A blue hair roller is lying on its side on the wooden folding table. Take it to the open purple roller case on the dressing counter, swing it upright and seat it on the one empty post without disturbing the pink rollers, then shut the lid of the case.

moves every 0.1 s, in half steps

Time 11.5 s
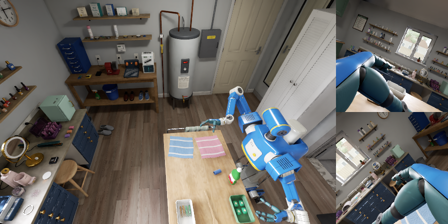C544 R584743454438514423423507563096t515488623i521606624m504606625e667716546 L645763315424524560565532569096t515512623i521394624m504394625e743822332

R502498502 L502498502
B499499502
B496498505
B493496511
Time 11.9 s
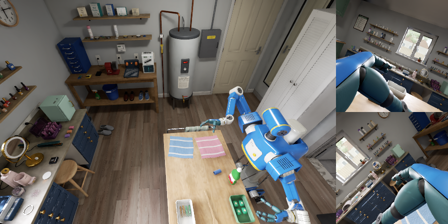C544 R584743453439514422422507563096t515488623i521606624m504606625e667717546 L646763314423524559564532570096t515512623i521394624m504394625e744822333

B489494517
B485491524
B480489529
B477486534
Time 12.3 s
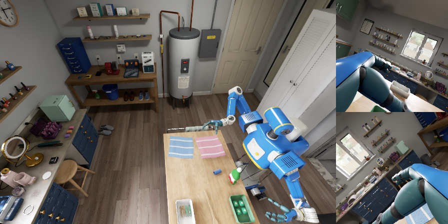C544 R589743449444514418418507557096t515488623i521606624m504606625e665717547 L661763314419524554559532574096t515512623i521394624m504394625e756822339

B474484540
B471482546
B467480551
B464478556
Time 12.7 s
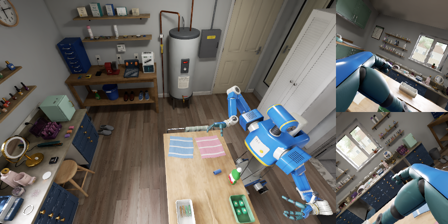C544 R599743441456514411411507545096t515488623i521606624m504606625e661717549 L688763318413524542548532582096t515512623i521394624m504394625e778822354

B462476561
B459474565
B457472568
B454471572
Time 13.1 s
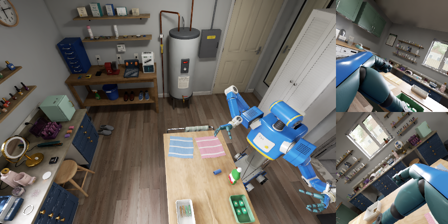C544 R615743432473514405404507528096t515488623i521606624m504606625e655717550 L726763328406524525532532589096t515512623i521394624m504394625e806822380

B452469576
B450468579
B449466582
B448465584
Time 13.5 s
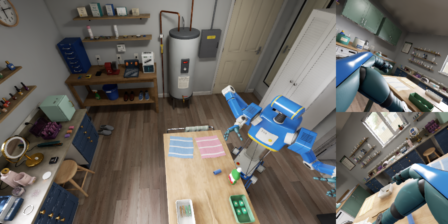C544 R635743426496514401400507505096t515488623i521606624m504606625e648717550 L767763350403524503511532594096t515512623i521394624m504394625e833822417

B446464586
B444463589
B444463590
B444463589
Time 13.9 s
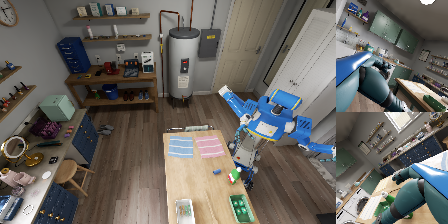C544 R659743425521514403402507480096t515488623i521606624m504606625e640717548 L806763385405524478487532594096t515512623i521394624m504394625e852822466

B443462590
B443462590
B443462592
B444463591
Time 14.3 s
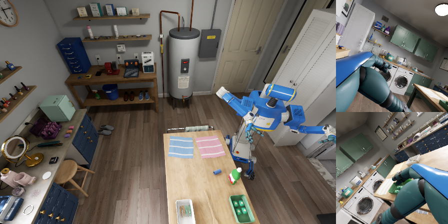C544 R682743430545514412411507455096t515488623i521606624m504606625e632717544 L834763429414524455463532587096t515512623i521394624m504394625e858822520

B445463588
B445463587
L496496500 B447465585
B449466583
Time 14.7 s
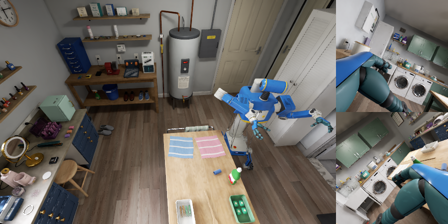C544 R703743440566514426425507435096t515488623i521606624m504606625e626717538 L850763477428524435442532575096t515512623i521394624m504394625e851822571

B449467581
B452468577
B453470574
B456471570
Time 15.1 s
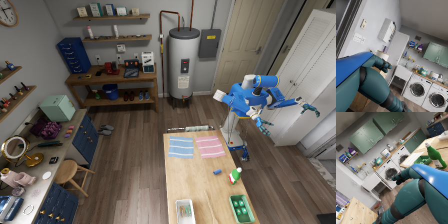C544 R718743454580514442441507420096t515488623i521606624m504606625e622717532 L854763522444524421427532561096t515512623i521394624m504394625e834822614

B458474566
B461475562
B463477559
B467479553
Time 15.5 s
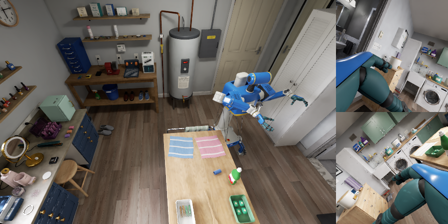C544 R728743466589514457456507410096t515488623i521606624m504606625e620716526 L851763557459524412418532547096t515512623i521394624m504394625e813822646

B470482547
B473484542
B476486537
B479487532
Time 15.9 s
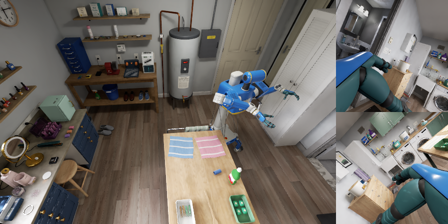C544 R734743475594514468467507406096t515488623i521606624m504606625e619716522 L844763580470524408413532537096t515512623i521394624m504394625e796822665

B483490526
B487492521
B491495514
B495497508
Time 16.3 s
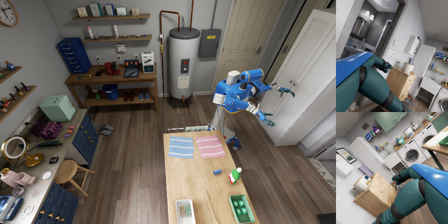C544 R736743480595513473472507404096t515488623i521606624m504606625e619716520 L840763590475524406411532532096t515512623i521394624m504394625e786822674

B497499503
B497497502
B493494505
B489490508
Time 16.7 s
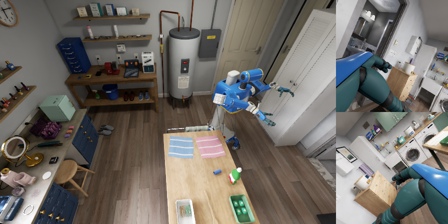C544 R736743481596514474473507404096t515488623i521606624m504606625e618717520 L839763593476524406411532531096t515512623i521394624m504394625e784822676

B485486511
B481481514
B476478518
B472475521
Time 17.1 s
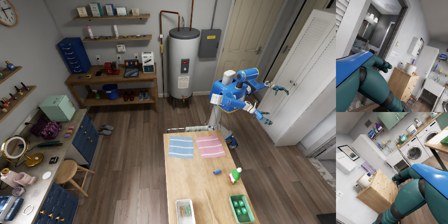C544 R730743485597514478477507403096t515488623i521606624m504606625e611717519 L828763601480524405409532527096t515512623i521394624m504394625e771822681

B469472523
B466468525
B463465528
B460461531
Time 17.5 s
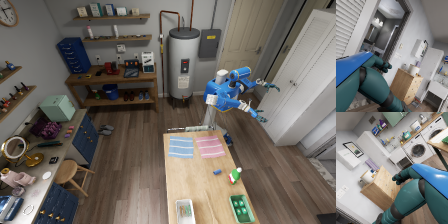C544 R720743493598514486485507401096t515488623i521606624m504606625e600717518 L810763616487524404407532520096t515512623i521394624m504394625e747822691

B457459533
B454456535
B452454536
B450452538
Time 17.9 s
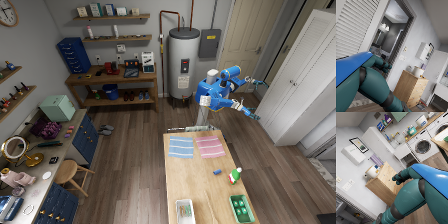C544 R706743501599514496495507400096t515488623i521606624m504606625e585717513 L783763632497524403406532511096t515512623i521394624m504394625e714822700

B448450540
B446448541
B446447542
B444446543
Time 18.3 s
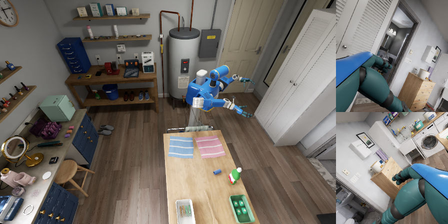C544 R689743509599514508507507400096t515488623i521606624m504606625e567717507 L750763648508524403405532500096t515512623i521394624m504394625e674822708

B444446543
B443445543
B444446543
B443445543
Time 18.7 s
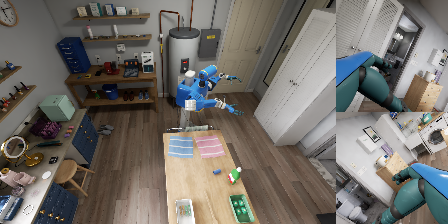C544 R670743515597514520519507402096t515488623i521606624m504606625e550717498 L713763661520524405406532488096t515512623i521394624m504394625e631822710

B444446543
B445446542
B447449541
B449451539
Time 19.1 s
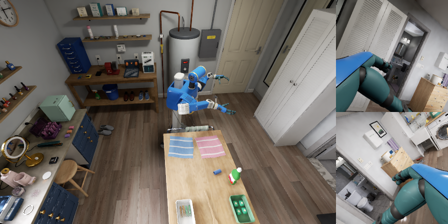C544 R651743518594513531531507405096t515488623i521606624m504606625e534717487 L676762668532524408408532477096t515512623i521394624m504394625e589822707

B450452538
B453454536
B455456535
B457459533
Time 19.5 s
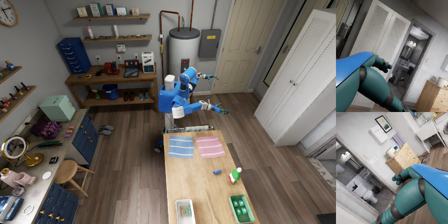C544 R635743519590514541540507409096t515488623i521606624m504606625e521716476 L644763671541524412411532467096t515512623i521394624m504394625e552822701

B459461531
B462465528
B466468526
B469471523
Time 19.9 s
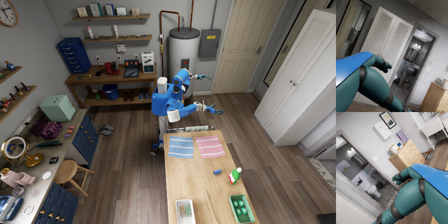C544 R622743518587513548547507412096t515488623i521606624m504606625e512716466 L619762671548524416414532460096t515512623i521394624m504394625e524822693

B473474521
B477479517
B480482515
B484486512
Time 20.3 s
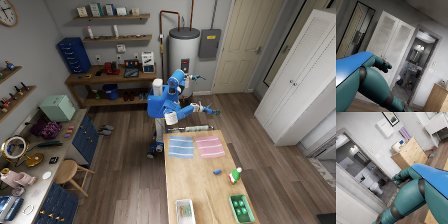C544 R615743517584513552552507415096t515488623i521606624m504606625e506716459 L604762669552524418416532456096t515512623i521394624m504394625e507822687

B489490509
B493494505
hold
hold
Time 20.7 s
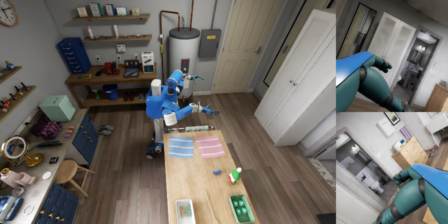C544 R613743517584513553553507415096t515488623i521606624m504606625e505717457 L600762669553524419417532455096t515512623i521394624m504394625e501822684

hold
R498504480498500502500t500503501i500498501m500499500
R496514450496502504500t500508502i500495501m500497500
R495524410495504506500t500504501i500498501m500499500
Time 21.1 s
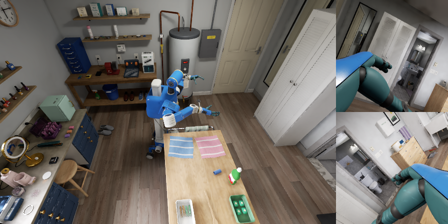C544 R613745512584516552552506415096t515493624i521602625m504605625e502720455 L600763670553524419417532455096t515512623i521394624m504394625e501822685

R495532386493504507500t500512502i500492502m500494500
R496538370491504509500t500501500i500498500m500499500
R497542366489504511500i500497500m500495500e431632463
R497542364489504511500t500501500m500499500e434604483
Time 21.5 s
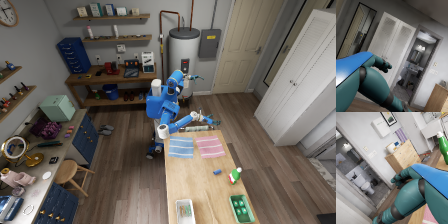C544 R612753488584524549550505413089t515496625i521598626m504601625e490744445 L600763669553524419417532455096t515512623i521394624m504394625e501822685

R495540364489504511500t500500499i500499499m500496500e438572497
R491542364489504511500t500504500i500497500m500499500
R489542364487504511500t500511501i500492501m500496500
R487542367487506511500t500502500i500497500m500499500
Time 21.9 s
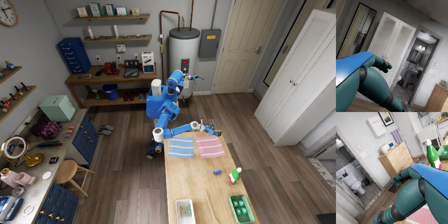C544 R611762462583534545547502412078t515503625i521593626m504598625e479755446 L600763669553524419417532455096t515512623i521394624m504394625e501822685

R483544367487506511500t500507500i500494500m500496500e467500509
R479546369489506511500t500497499i500501500m500499500e473488508
R478546371487506511500t500505500i500497500m500496500e483482507
R473548370487506513500t500496499i500502500m500497500e492500503
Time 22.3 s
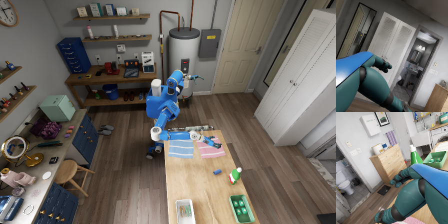C544 R607772437581543539544498410073t515505625i521591626m504595625e474754447 L600763669553524419417532455096t515512623i521394624m504394625e501822685

R472548374487506513500t500498500i500500499m500496500e498506500
R468548374487506513500t500501500i500499500m500499500e502512498
R464552375485506513500t500499500i500501500e508504497
R460552375485506513500t500504500i500499500m500499500e508508497
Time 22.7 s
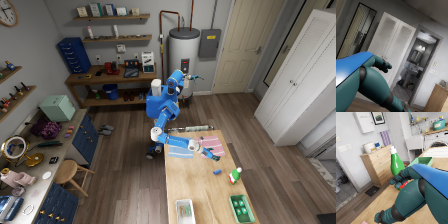C544 R600782412578553532541495409074t515504625i521591626m504593625e474755447 L600763669553524419417532455096t515512623i521394624m504394625e501822684

R458552379485506513500t500500499m500497500
R459550385487506513500t500504500i500497500m500498500
R461546395487504513500t500499500i500500499m500499500
R469534418491504511500i500499500m500499500
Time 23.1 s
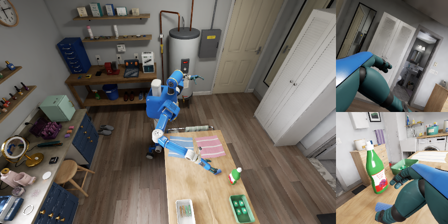C544 R593792391575562526539491408070t515505625i521589625m504591625e477761446 L600763669553524419417532455096t515512623i521394624m504394625e501822685

R477524442493502507500
R488510471
hold
hold
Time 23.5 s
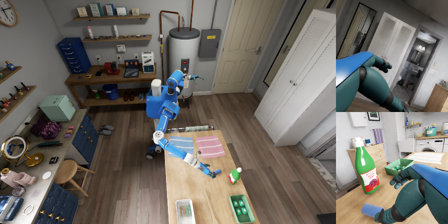C544 R590795385574563524539490408070t515504625i521589625m504590625e479766446 L600763669553524419417532455096t515512623i521394624m504394625e501822685

Ri500501500
hold
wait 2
R498494502
R498492504
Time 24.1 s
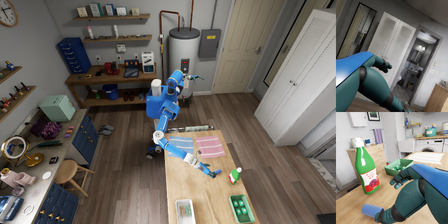C544 R590794385574564524538490408071t515504625i521590625m504590625e479765446 L600763669553524419417532455096t515512623i521394624m504394625e501822685

hold
hold
hold
R508516503498502502500i500499500
R521538506t500507500i500495500m500497500
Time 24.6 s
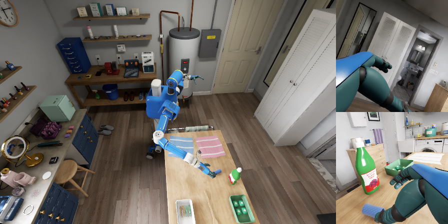C544 R591795385573564523538490408071t515504625i521590625m504590625e479765446 L600763669553524419417532455096t515512623i521394624m504394625e501822685

R533562511t500504500m500495500
R539570511t500511500i500489500m500488500
R535564511500502500500t500506500i500495500m500497500
R529546510t501516498i500489499m500495499
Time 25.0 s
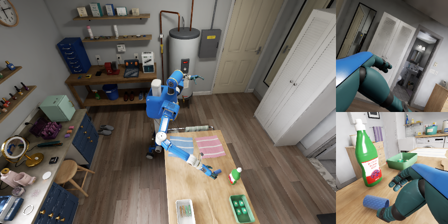C544 R598808387573564523538490408053t515513625i521580625m504581625e485768444 L600763669553524419417532455096t515512623i521394624m504394625e501822685

R525532510t500503500i500497500m500496500
R523524508t500503500i500496500m500497500
R515514507t499496500i500501500m500497500
Rt499498500i500501500m500499500
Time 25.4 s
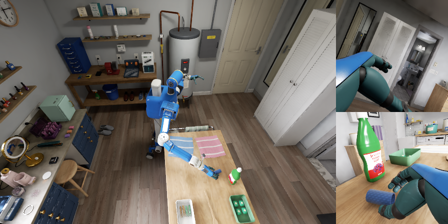C544 R602813388573564522537489408044t516518624i521576625m504578625e489771444 L600763669553524419417532455096t515512623i521394624m504394625e501822685

hold
hold
hold
Rt500505500i500495500m500495500
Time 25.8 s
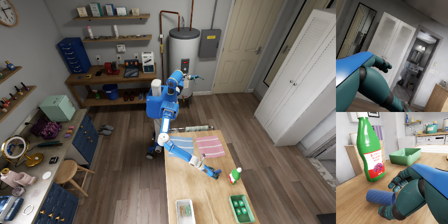C544 R602813388573564522537489408046t515517624i521577625m504577625e489770444 L600763669553524419417532455096t515512623i521394624m504394625e501822685

hold
Rt500505500m500495500
Rt500504500i500496500m500495500
Rt500504500i500496500m500495500
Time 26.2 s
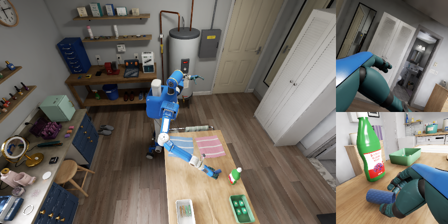C544 R602813388573564522537489408033t515522624i521571625m504571625e489770444 L600763669553524419417532455096t515512623i521394624m504394625e501822685

Rt500504500i500496500m500495500
Rt500504500i500496500m500495500
Rt500501500i500496500m500498500
Rt500499500i500496500m500501500
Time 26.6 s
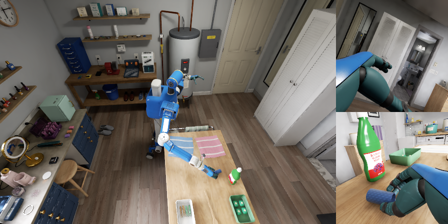C544 R602813388573564522537489408028t515524625i521566625m504568626e489770444 L600763669553524419417532455096t515512623i521394624m504394625e501822685

Ri500496500
Ri500496500
Ri500495500
Rt500505499i500499499m500498499
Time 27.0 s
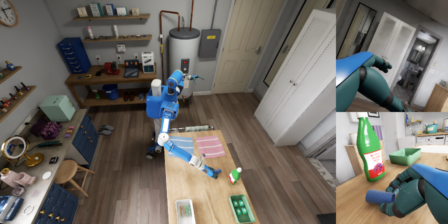C544 R602813388573564522537489408028t515523625i521562626m504569625e489770444 L600763669553524419417532455096t515512623i521394624m504394625e501822685

Rt500509498i500497499m500497499
R498494502i500499499
R498474502t500506499i500497499
R498448506500498500500t501506499i500496499
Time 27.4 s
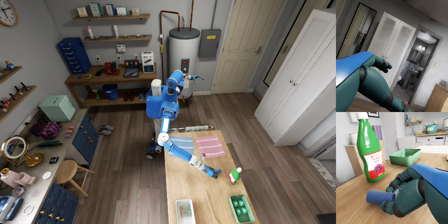C544 R602811388573564522537489408023t515527624i521562625m504568625e488769444 L600763669553524419417532455096t515512623i521394624m504394625e501822685

R500420524500494502500t501506499i500495499m500497499
R502408550500490504500t501507499m500496499
R506404580500482506500
R508410604501478510500t500508498m500496499
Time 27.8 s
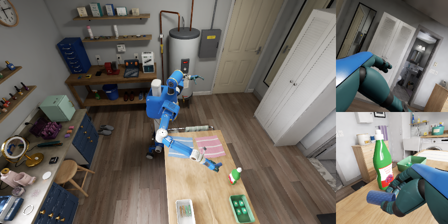C544 R603795399569566528544491411022t515527624i521561625m504567625e486757444 L600763669553524419417532455096t515512623i521394624m504394625e501822685

R509412616501474510500t500509498i499495498
R508412618501474510500t501510498i499494498m500496499
R506412618501474510500t501511498i499493498m500495499
R505414616503476510500t501512497
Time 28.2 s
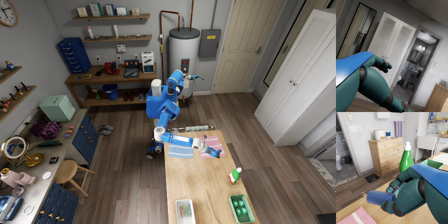C544 R604780421559571539559495419021t515528624i521561625m504566625e481752446 L600763669553524419417532455096t515512623i521394624m504394625e501822685

R508412618503480508500i500493498m500494499
R508412620502484506500t501513497i500492498
R508414618500488504500
R506414618500490502500
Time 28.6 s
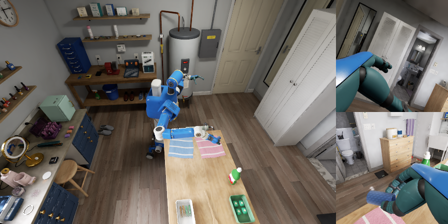C544 R606764443552573545566498425020t515528624i521560625m504566626e482750446 L600763669553524419417532455096t515512623i521394624m504394625e501822685

R506416618500492502500
R506416618500494502500
R505420612500496502500
R504428602500496502500
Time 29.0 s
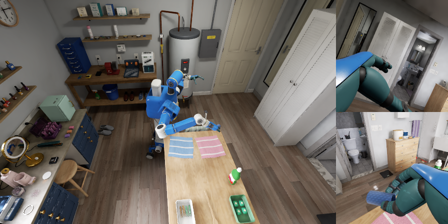C544 R607749464550573546569499427020t515528624i521560625m504566626e487743446 L600763669553524419417532455096t515512623i521394624m504394625e501822685

R502444578t501512497i499494498
R503458556502496500500t501513497i499493498m501494498
R500478528502498500500t501512497i500494498m501495498
R499490510t501509498i500496499
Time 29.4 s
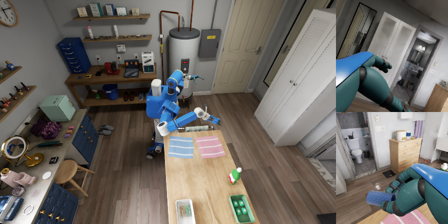C544 R608743474549573547570500428021t515527624i521560625m504566625e491737447 L600763669553524419417532455096t515512623i521394624m504394625e501822685

hold
hold
Rm500496498
hold
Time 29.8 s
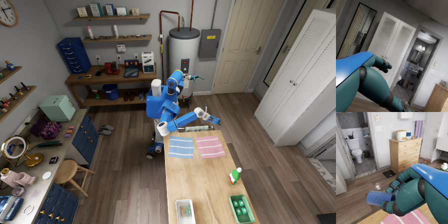C544 R608743474549573547570500429021t515527625i521560625m504566625e491737447 L600763669553524419417532455096t515512623i521394624m504394625e501822685

hold
hold
B499500501
R498498500 B499501504
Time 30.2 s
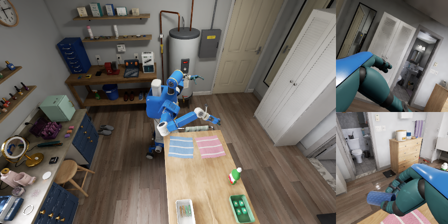C544 R608743474549573548570500429021t515527625i521560625m504566625e491737447 L600763669553524419417532455096t515512623i521394624m504394625e501822685

R496498500 B498502509
B497503514
B495504518
B494506523
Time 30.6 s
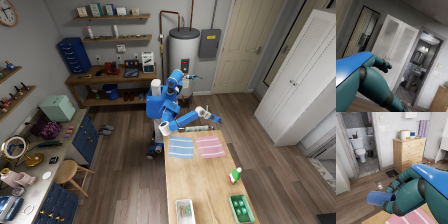C544 R611743480547573550573500432021t515527625i521560625m504566625e495737449 L595763675557524421419532452096t515512623i521394624m504394625e496822686

B493507528
B492508533
B491508536
B489510541
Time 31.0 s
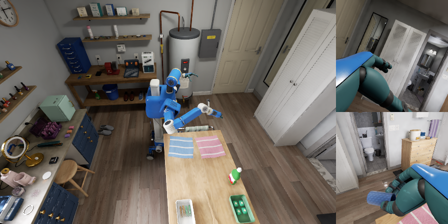C544 R617743496541573554579500439021t515527625i521560625m504566625e504737453 L582763689564524427424532444096t515512623i521394624m504394625e484822690

B488510545
B487512550
B486512554
B485514558
